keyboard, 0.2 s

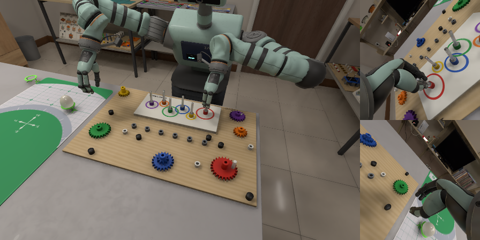R -278 355 543, 0 100 0, -29 0 -96, 27, tips 12 19 104, 20 59 105, 6 59 106. L 111 417 546, 0 100 0, 29 0 96, 1, tips 13 -31 105, 21 -45 106, 6 -46 106. Base. Camera 482, 2 67 74, 100 -3 0

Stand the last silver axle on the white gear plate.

L> thumb 0 2 0 index 1 -3 1 middle 0 -2 1
